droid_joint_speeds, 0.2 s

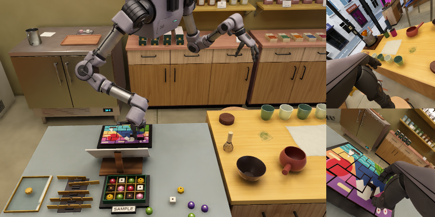R joints -37 38 112 66 -88 -118, 109 -358 44, -1 0 -100, -59 81 1, 45, tips 15 16 124, 23 76 126, 5 76 125, -12 43 55, -28 40 51. L joints -1 22 137 17 -97 16, 419 321 311, 0 0 -100, -100 0 0, 96, tips 15 12 123, 26 -105 124, 5 -106 125, -16 -106 122, -40 -102 103. Torso joints 607. Base. Camera 846 -1151 953, -47 67 -57, 82 57 -1

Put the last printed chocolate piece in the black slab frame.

[0.04, -0.04, -0.05, -0.03, -0.02, -0.03, 0.68, 0.000, 0.000, 0.000, 0.000, 0.000, 0.000, 0.000, 0.000, 0.000, 0.000, 0.000, 0.000, 0.000, 0.000, 0.000, 0.00, 0.00, 0.00, 0.00, 0.00, 0.00, 0.00, 0.000, 0.000, 0.000, 0.000, 0.000, 0.000, 0.000, 0.000, 0.000, 0.000, 0.000, 0.000, 0.000, 0.000, 0.000, 0.000, 0.000, 0.000, 0.00]
